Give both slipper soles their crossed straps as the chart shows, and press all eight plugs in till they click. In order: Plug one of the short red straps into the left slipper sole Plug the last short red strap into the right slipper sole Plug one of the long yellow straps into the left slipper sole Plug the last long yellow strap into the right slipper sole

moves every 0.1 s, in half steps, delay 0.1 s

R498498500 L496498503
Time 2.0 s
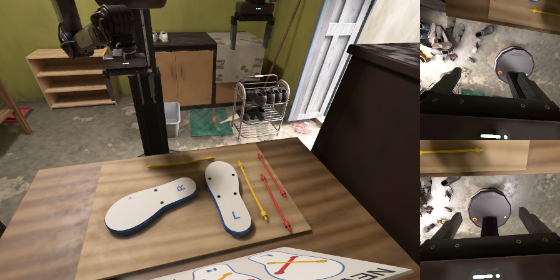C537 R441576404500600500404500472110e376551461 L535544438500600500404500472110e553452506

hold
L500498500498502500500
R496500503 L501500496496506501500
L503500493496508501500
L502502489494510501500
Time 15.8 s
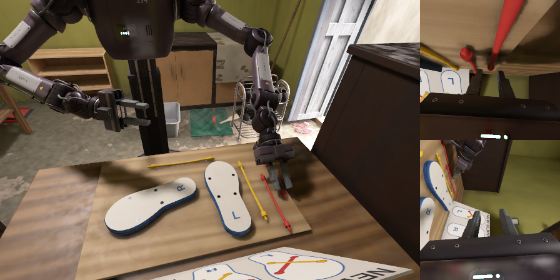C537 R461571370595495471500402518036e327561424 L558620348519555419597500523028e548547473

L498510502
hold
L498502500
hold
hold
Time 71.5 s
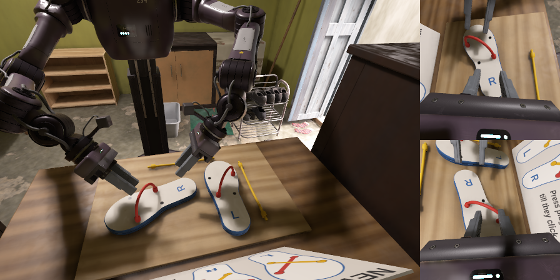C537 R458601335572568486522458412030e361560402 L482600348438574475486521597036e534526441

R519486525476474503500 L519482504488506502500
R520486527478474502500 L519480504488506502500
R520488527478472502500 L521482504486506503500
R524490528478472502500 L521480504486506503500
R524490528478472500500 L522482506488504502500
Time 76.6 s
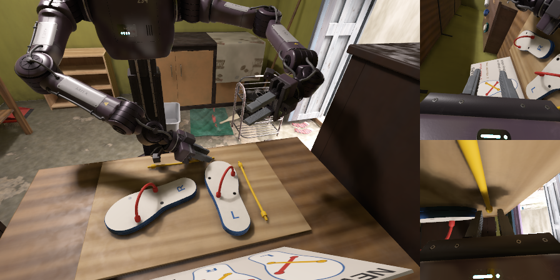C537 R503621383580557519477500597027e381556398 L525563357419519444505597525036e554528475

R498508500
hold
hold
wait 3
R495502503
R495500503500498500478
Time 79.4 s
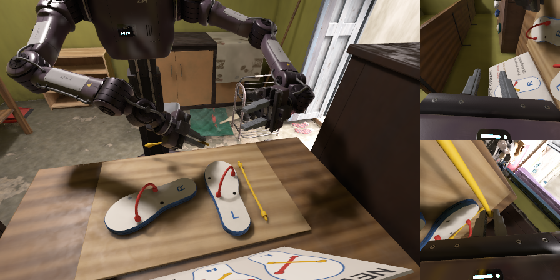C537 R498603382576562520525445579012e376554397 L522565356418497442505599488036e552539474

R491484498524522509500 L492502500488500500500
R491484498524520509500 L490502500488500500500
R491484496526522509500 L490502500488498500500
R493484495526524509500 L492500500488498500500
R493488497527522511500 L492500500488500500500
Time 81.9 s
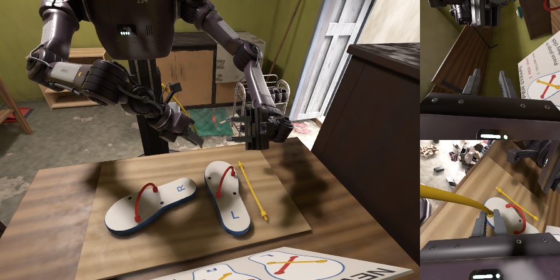C537 R495596371565573521564462433012e390552398 L512569351422465448507578437036e538559463

R501504494522526510500 L489498498488498500500
R500504492522526510500 L487500498488498502500
R501504494520526510500 L489500498488496502500
R501506494520526510500 L490498500490498500500
R503506493522526510500 L492496500488498500500
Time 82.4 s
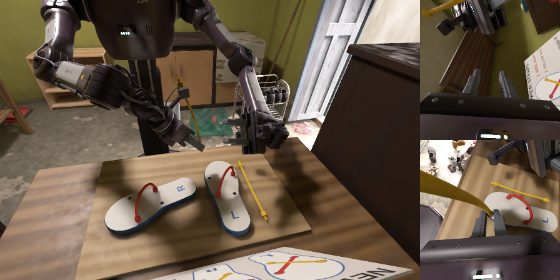C537 R496598368562575520547485413012e394551398 L510569350424458450507570429036e533562459

R501506494522526510500 L491496498488496500500
R501504494522528510500 L487498498488496500500
R501504494520528510500 L490496500488498500500e468508472
R501506496520526510500 L490498500490498502500e468506472
R501506496520524510500 L489496498490496502500e470504475
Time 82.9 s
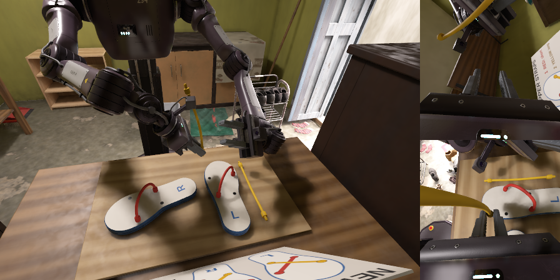C537 R498600366560577520522508403012e400549399 L509569349425452454509562422036e526564455

R501506496518524511500 L490496500488496500500e470504475
R501506496518524509500 L490494500488496500500
R500506498516524507500 L489494498488496500500
R500502498513520505500 L489494498488496500500
R498502498511514506500 L488494500492498502500
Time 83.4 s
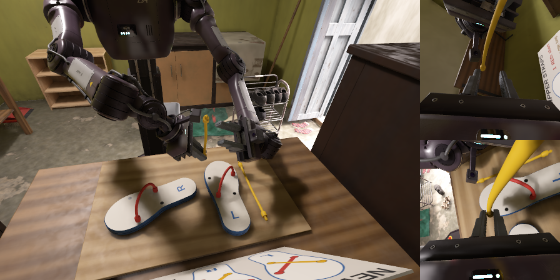C537 R499602364558579521497528404012e405546400 L507569348428446457512552415036e520566450

R498500500507508505500 L490494500494498501500
R499500504502506502500 L490492502
R496500503502504500500 L492492502498500500500
hold
hold
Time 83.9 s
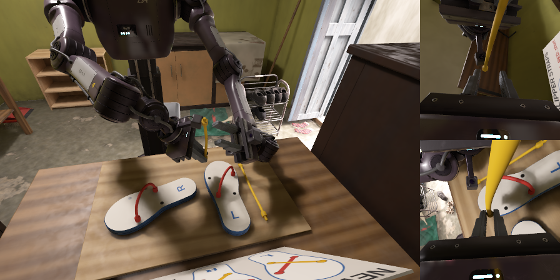C537 R499603363557579521491532406012e407544400 L505568347429444458512549414036e518565449

hold
hold
hold
R493496507 L495496505
L493494506
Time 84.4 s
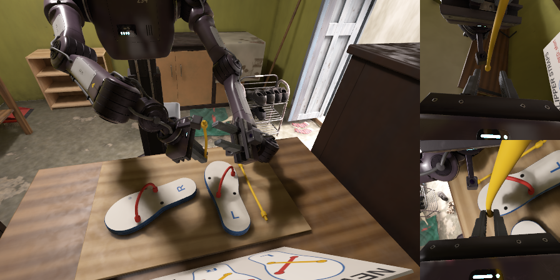C537 R499603363557579521491531405012e406545400 L505568347429444458512549414036e518566449

R493496506
hold
hold
R497498505
L485490499502500500500
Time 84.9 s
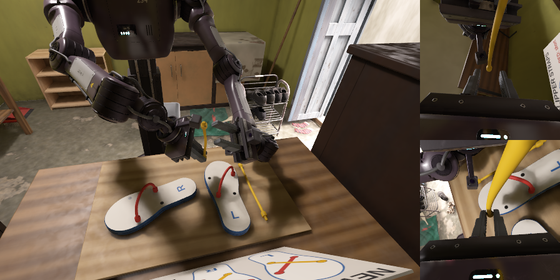C537 R499603364557579521491532406012e406545400 L505568347429444458512549414036e519566449

L467474490506498501500
L458466486508498500494
L463470487
L473478489502500500490
L482486493
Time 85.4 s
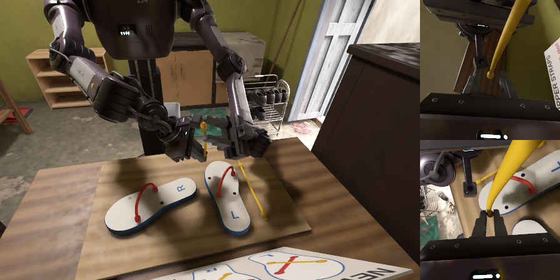C537 R499603364557579521491531405012e406545400 L497562343429446455512553416036e522565451

L489492498
L494494501
hold
L496496503500500500474
hold
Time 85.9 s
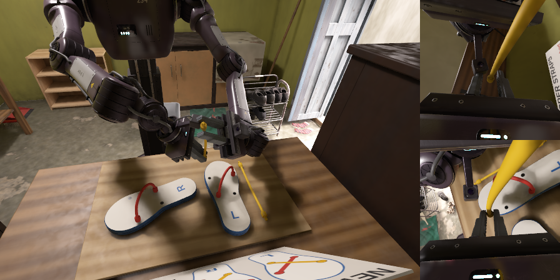C537 R499603364557579521491531405012e406545400 L496561342429446455512554416019e523564451

hold
hold
hold
R499498506498500500500 L498502500510502500500
R502498510 L501508496523506501500
R505496513496498501500 L505506495529508502500
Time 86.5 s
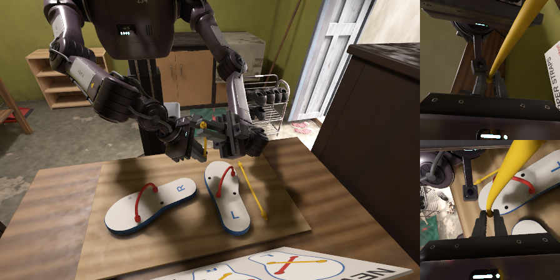C537 R499603364557579520491531405012e406546400 L496562342429448453511559420013e525563452

R506492511496498499500 L509504492533508503500
R508488509496498499500 L511504492536506505500
R508486509496498501500 L510502490536506505500
R508484509496500501500 L510500490536506505500
R507482507496500501500 L513500491536504505500
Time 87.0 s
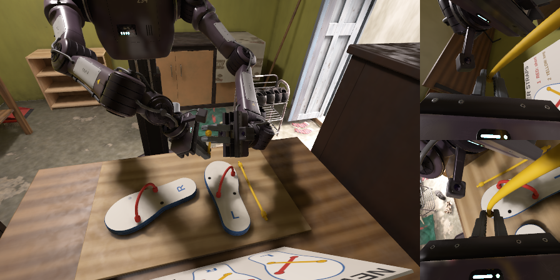C537 R503600366557580518493527404012e406546401 L499563339427461443502582442013e534558456

R507482507496498501500 L513500491536502505500
R507480507494498501500 L513498491534502507500
R507480505494498501500 L514500491534500507500
R507478503496498501500 L514500491536500507500
R507480503496498503500 L516502491536498507500
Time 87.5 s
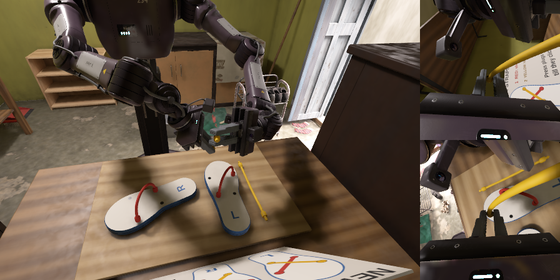C537 R506596366555582516494523403012e409542401 L504564335429477434495596473013e540551460

R507482503496498503500 L515502493534498507500
R505482503496498501500 L515504495535498509500
R502482502494500501500 L515504495535496509500
R502484500494500501500 L513506495534494507500
R502484500496498501500 L513506495532494508500
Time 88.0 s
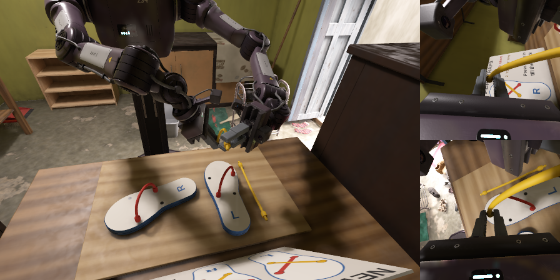C537 R508591366553583513494519402012e412538401 L509566333432494427486599506013e545545462

R502486502496498501500 L514510497535494509500
R500490502495498503500 L514512497535492509500
R498490498 L514514499534492507500
R498492498496500501500 L513516502532492508500
R496496499494498501500 L511518504532490508500
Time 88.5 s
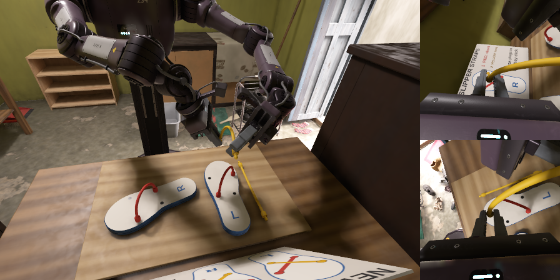C537 R509589365552585511496515401012e414535401 L514569332437513424475590536013e547541463

R494498499494498501500 L511520504533490510500
R494500499 L511520504533490510500e500482488
R493504497496500499500 L509526506535488509500
R493504497494498499500 L509526506533486510500
R491506498 L506528509531488510500
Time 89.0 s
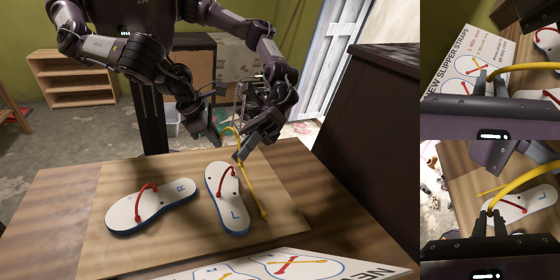C537 R509589363551586507497510401012e413536401 L517577332443532424462572559013e547538462

R489510498496500499500 L504528509531488510500
R489514498496500499500 L504532511533486510500
R489514496495498497500 L504534511533484510500
R489516496495498497500 L502534512531484510500
R489518496496500499500 L501534514529484510500
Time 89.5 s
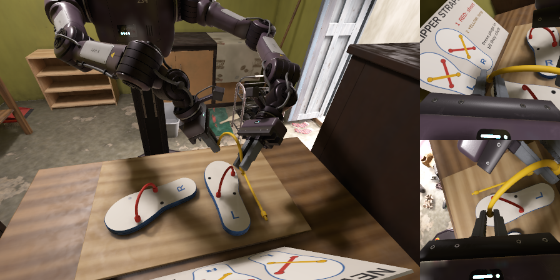C537 R507593362552585505498507400012e410540400 L520586335449548429446547570013e547537460

R489520496496500499500 L501536514529482510500
R489520496495500497500 L501536516529482510500
R489520494495498495500 L501536516527482511500
R489524494 L499538516527480511500
R489528494497500496500 L497540517527480511500
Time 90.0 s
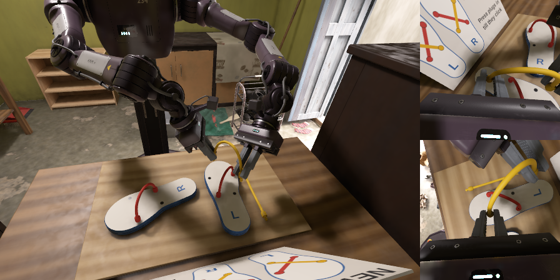C537 R505600360554584502500503400012e406545400 L521597338455561435430521568013e545539459

R489534494495500495500 L498544519527480511500
R487540497 L496550519525478511500
R489536498497500496500 L495542513518484507500
R494526499 L496530509509492502500
R495512503 L497514507
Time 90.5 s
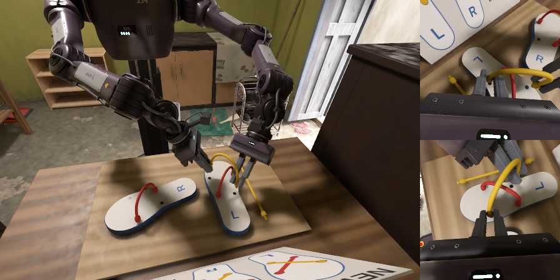C537 R503610358556583500500500400012e403551401 L520609342460570442418501557013e543543457

hold
R496498503 L498496502500500500500
hold
hold
R498502502500500502500 L494506499502500502500
